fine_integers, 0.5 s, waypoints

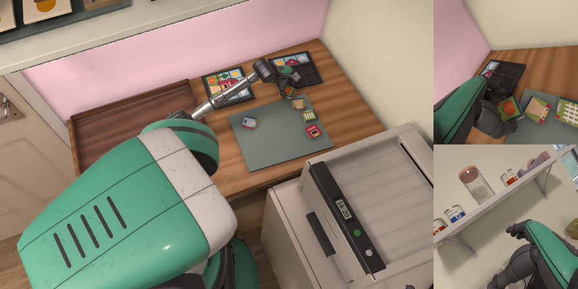R 518 -148 378, 60 79 -15, 79 -56 26, 96, tips 15 -12 123, 21 106 124, 4 106 125, -13 107 122, -28 104 102. L 376 627 61, 20 -12 -97, -51 -86 0, 28, tips 15 -17 124, 15 -74 125, 6 -45 63, -10 -43 55, -22 -42 51. Base. Camera 152 -181 1096, -4 50 -87, 100 -4 -7
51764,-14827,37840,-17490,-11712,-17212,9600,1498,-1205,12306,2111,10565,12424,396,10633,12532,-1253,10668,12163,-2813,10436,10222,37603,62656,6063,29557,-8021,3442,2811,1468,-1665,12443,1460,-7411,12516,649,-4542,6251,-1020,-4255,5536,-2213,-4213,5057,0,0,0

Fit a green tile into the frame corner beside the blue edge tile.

51754,-14833,37847,-17491,-11708,-17215,9600,1492,-1200,12307,2112,10562,12425,393,10631,12533,-1256,10666,12164,-2815,10434,10224,38163,65995,6159,27325,-13183,3223,1267,1572,-3110,12238,1621,-6041,12262,651,-4544,6242,-1058,-4199,5583,-2173,-4214,5047,1,-8,-1
